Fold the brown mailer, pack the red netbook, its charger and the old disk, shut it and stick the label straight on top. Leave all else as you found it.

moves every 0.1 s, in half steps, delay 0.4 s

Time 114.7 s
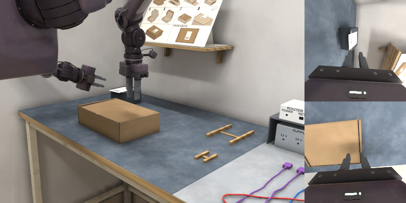C516 R485575526500600500567500426030e508468464 L444580616565533569524406522021e336512566

R501498497
hold
L501498497
hold
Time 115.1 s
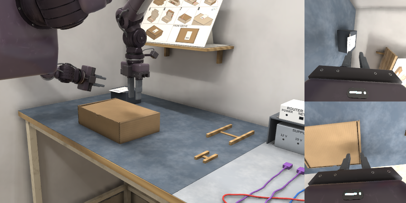C516 R485575526500600500567499426030e508468465 L444580618564531571521405523024e337513566

hold
hold
hold
L501496497
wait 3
L509524507
L519548518500498500500
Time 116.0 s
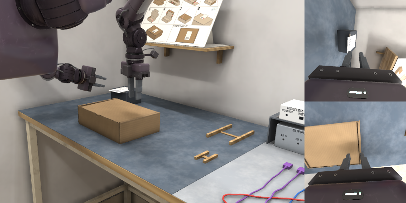C516 R486575526500600500567499426030e508468465 L444580618564531571521405523024e337513566

L525548524
L526534526500498500500
L526522526
L526514526
L527512528e541510504
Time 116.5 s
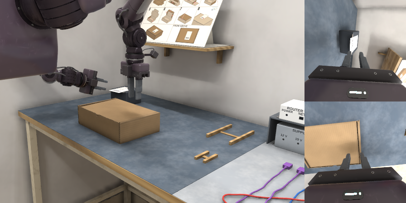C516 R486575526500600500567499426030e508468465 L447587621563531571520405523024e344518567

L526510526500500500486
L517500515
L505490502
hold
